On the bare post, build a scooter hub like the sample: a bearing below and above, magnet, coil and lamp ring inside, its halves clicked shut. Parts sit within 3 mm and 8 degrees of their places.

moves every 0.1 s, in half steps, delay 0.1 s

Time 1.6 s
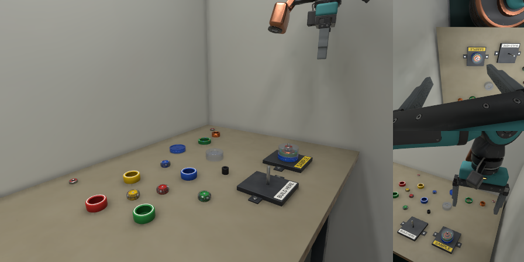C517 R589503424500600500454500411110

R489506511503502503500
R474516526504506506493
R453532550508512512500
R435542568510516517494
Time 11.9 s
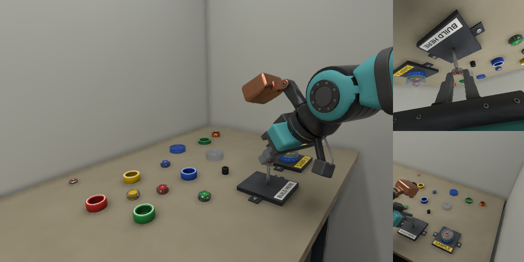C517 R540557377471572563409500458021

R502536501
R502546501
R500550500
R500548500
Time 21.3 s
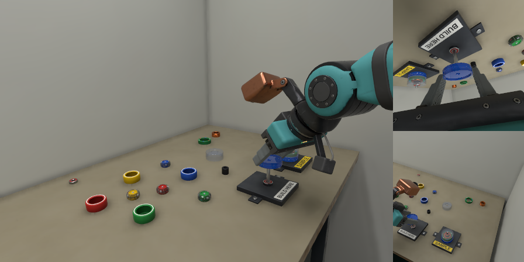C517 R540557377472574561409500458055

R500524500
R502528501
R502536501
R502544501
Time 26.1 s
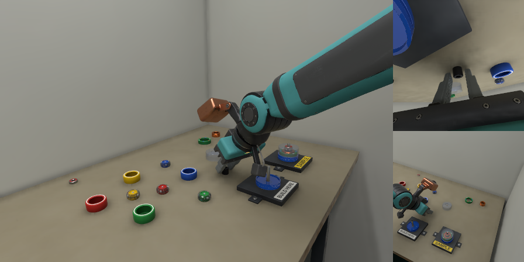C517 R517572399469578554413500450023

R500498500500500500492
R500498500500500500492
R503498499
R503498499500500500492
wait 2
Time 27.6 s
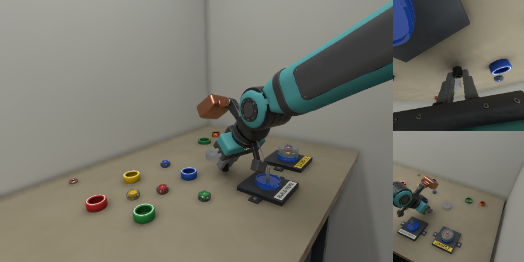C517 R517569399469578554413500450018

R540402462502504501500
R564420440502508501500
R585452421502510501500
R594476411500510500500
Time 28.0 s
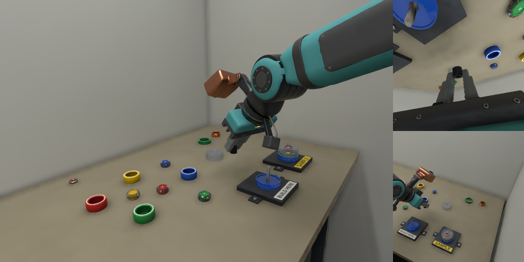C517 R523554393470578555412500453018

R589496416498510499500
R578504428498508499500
R553516451
R531522472500504500500
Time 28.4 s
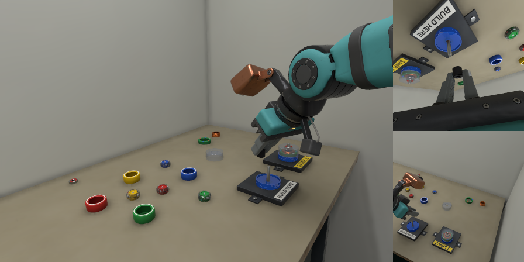C517 R537553380473578557410500457018

R514520488
hold
hold
hold
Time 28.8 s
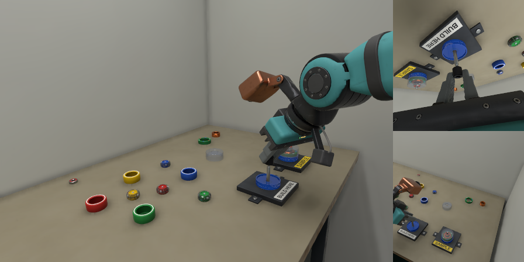C517 R540556377474578557409500458018

hold
hold
hold
R499498502
hold
hold
R502500501
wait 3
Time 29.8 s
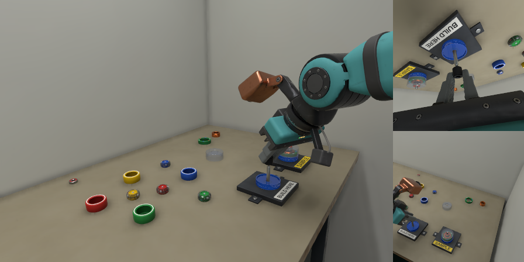C517 R540556377474578557409500458018

R500506500
R501514498
R501522498
R501528498
R502536501
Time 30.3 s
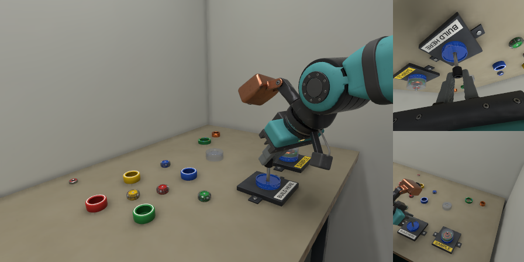C517 R540558377474578557409500458018

R502542501
R502540501
R500532500
hold
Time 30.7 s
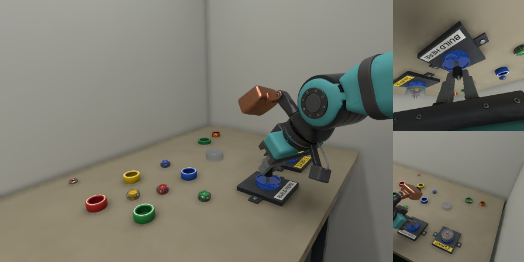C517 R540565377474578557409500458018

R500508500
hold
hold
R502500501501500498510
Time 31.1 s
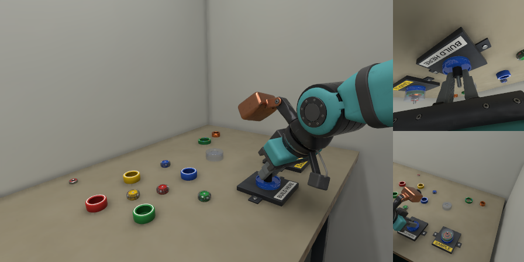C517 R540567377474578557409500458018

hold
hold
hold
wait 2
R501480498
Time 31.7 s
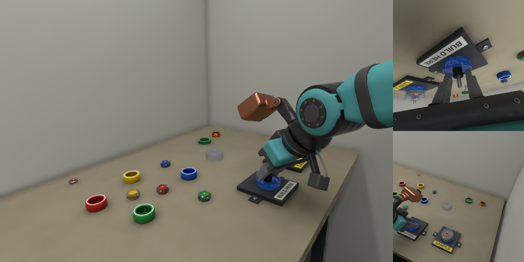C517 R540567377474578557409501458028

R501458503
R496434520
R492426544499502502504
R483442577
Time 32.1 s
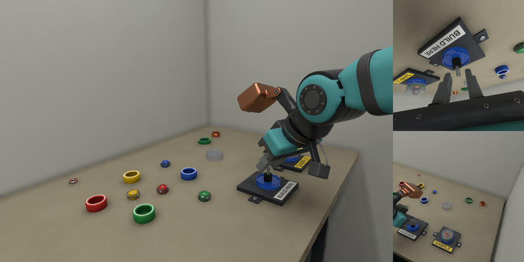C517 R539561379474578557409501458028

R477468607501504503503
R473488627
R471496635504504502500
R472498634504504502500
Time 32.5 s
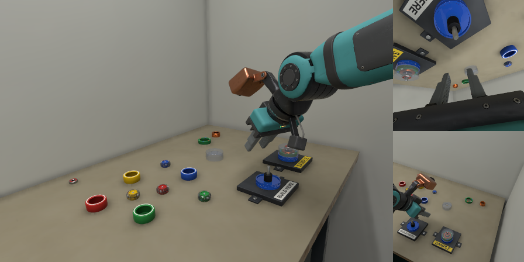C517 R536555396474578558408500460034

R472498634504504500504
R472498634504504500500
R472498634504504502503
R472498634506504502500
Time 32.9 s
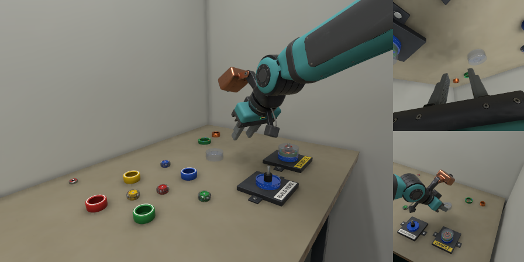C517 R531555418476577559408500462041

R472498634506504502500
R471496631506504502500
R471496631504504502504
R471496631504504502500
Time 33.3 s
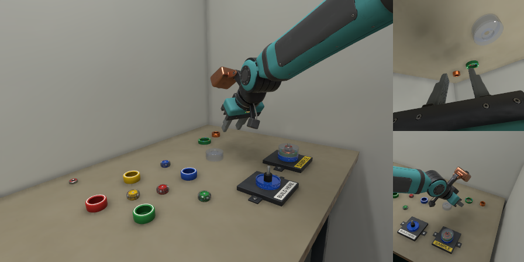C517 R526555440476575562407500464045

R470496633504504502503
R470496633506504502500
R471498631506504502500
R473506627504504500500
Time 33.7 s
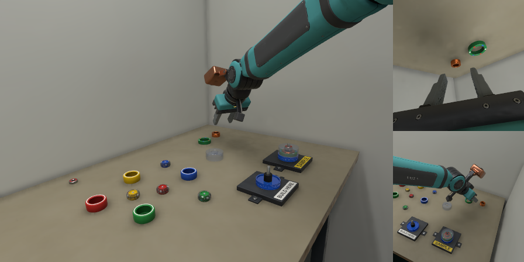C517 R521555462477574563406500466048

R474518619504504500500
R480540589504504502500
R488556556
R496556524
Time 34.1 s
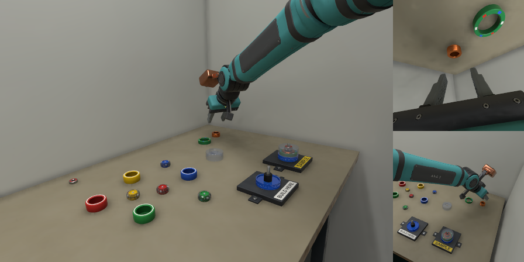C517 R517559481478573565405500468048

R500546506
R500526500
R501512498
hold
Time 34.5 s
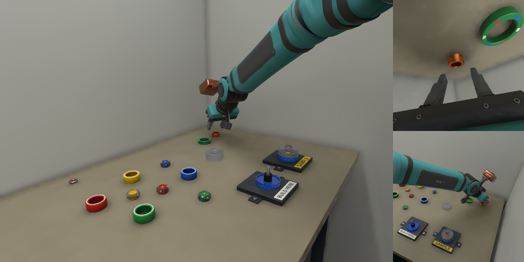C517 R517567483478572565405500469048

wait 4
R502496496
R500494494
hold
hold
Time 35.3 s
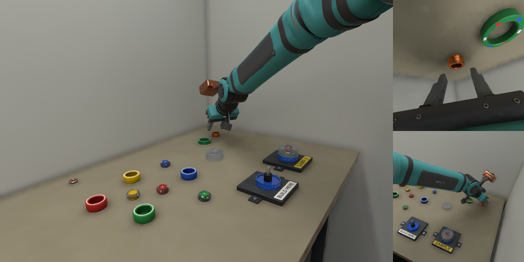C517 R517567483478573565405500469048

hold
hold
R503508499
R503520499
R503528499
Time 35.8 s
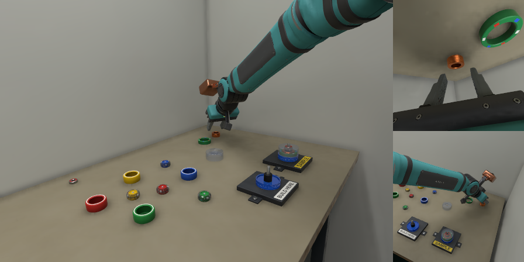C517 R517567482478572565405500469048

R501526498
R501514498
hold
hold
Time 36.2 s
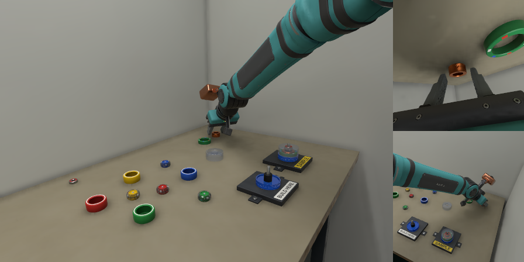C517 R517572483478573565405500469048

R501496498500500500492
hold
R501496498500500500492
hold
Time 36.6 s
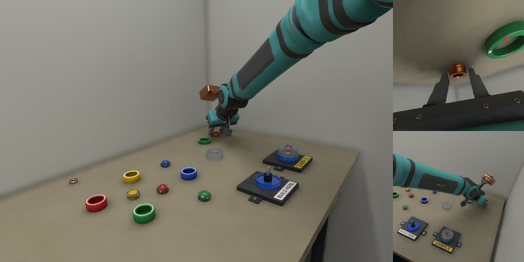C517 R517572483478573565405500469040

R501496498500500500492
hold
hold
hold
R501476498
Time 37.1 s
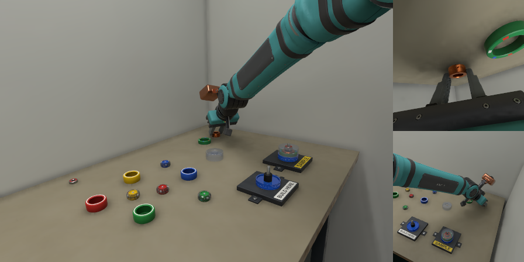C517 R517572483478573565405500469033

R502452496
R503414488
R505392472
R514400436500498500500
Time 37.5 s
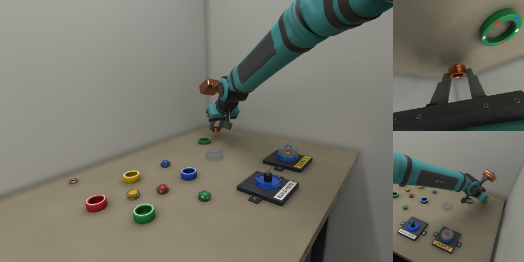C517 R517564482478573565405500469033

R521422403
R529456373500496500500
R533478360500496500500
R532494355500494500500
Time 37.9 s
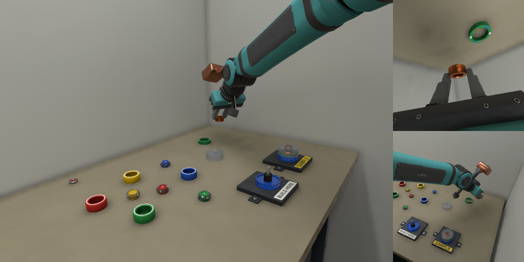C517 R521552467477572565405500467033

R533498353
R531498353500496500500
R533498353500496500500
R533498353498496499500
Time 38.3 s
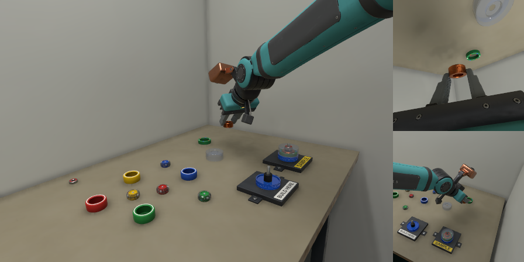C517 R526552443476572565406500465033

R533498353498496499500
R533500353498496499500
R533500353500494500500
R533500353
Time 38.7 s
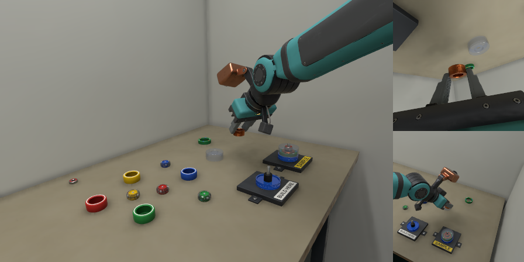C517 R531552419474572564407500463033

R533498353500494500500
R532498355
R534498358498496499500
R530500372498496499500
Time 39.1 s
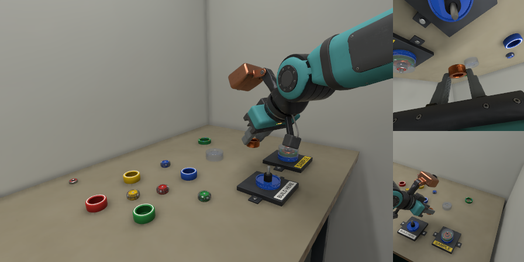C517 R536552396473572564408500460033

R525504389
R517514423
R510524454
hold
